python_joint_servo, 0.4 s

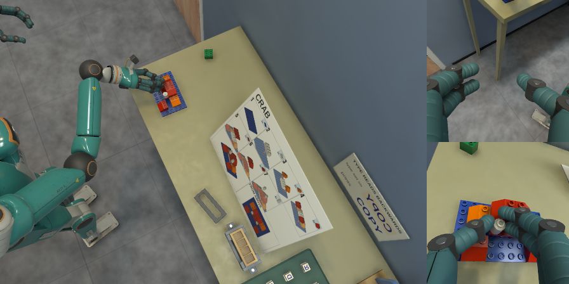R joints 54 -4 -28 71 -35 -89 135, 624 -56 56, 70 -42 -57, -28 -90 33, 7, tips 0 -12 145, 12 8 145, -12 14 147. L joints -3 60 25 119 100 -71 49, 390 345 153, 45 -62 -64, -81 -58 -1, 45, tips 0 32 145, 12 -31 146, -12 -31 147. Torso joints 467. Base. Camera 368 -608 1130, 22 23 -95, 73 -68 0
right.servo_j([0.949, -0.076, -0.486, 1.241, -0.606, -1.547, 2.363])
right.gripper.move(0.007)
right.move_thumb(0.000, -0.012, 0.145)
right.move_index(0.012, 0.008, 0.145)
right.move_middle(-0.012, 0.014, 0.147)
left.servo_j([-0.049, 1.048, 0.442, 2.069, 1.738, -1.231, 0.853])
left.gripper.move(0.045)
left.move_thumb(0.000, 0.032, 0.145)
left.move_index(0.012, -0.031, 0.146)
left.move_middle(-0.012, -0.031, 0.147)
torso.move(0.467)
base.move(0.000, 0.000, 0.000)

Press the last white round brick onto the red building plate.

right.servo_j([0.949, -0.075, -0.483, 1.247, -0.603, -1.551, 2.357])
right.gripper.move(0.013)
right.move_thumb(0.000, -0.017, 0.145)
right.move_index(0.012, 0.012, 0.145)
right.move_middle(-0.012, 0.018, 0.147)
left.servo_j([-0.049, 1.049, 0.444, 2.071, 1.739, -1.231, 0.854])
left.move_middle(-0.012, -0.030, 0.147)
